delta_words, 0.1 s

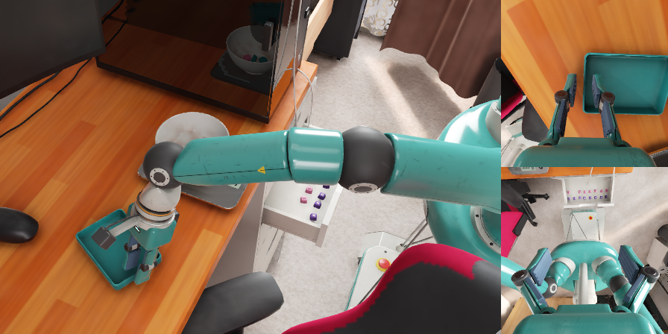R 257 437 874, 0 100 0, 38 0 93, 96. L -141 844 484, -25 94 -22, -66 0 75, 24. Camera 1116, 5 76 65, 100 -7 0

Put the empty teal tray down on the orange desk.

R right 0 tipaway 0 L right 6 up 34 away 4 open 4
